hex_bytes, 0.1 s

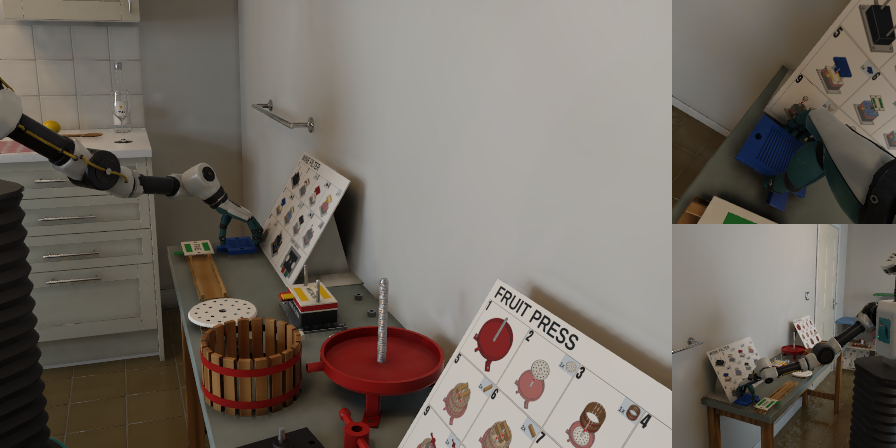R -271 576 1816, 0 100 0, 95 0 31, 75, tips 16 3 125, 21 92 126, 4 92 125, -13 92 121, -28 90 109. Base. Camera 596, 0 27 96, 100 -1 0

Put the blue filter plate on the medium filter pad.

77D80F7828008008005F580080080080080080080080080080A7F080C800800800800800800
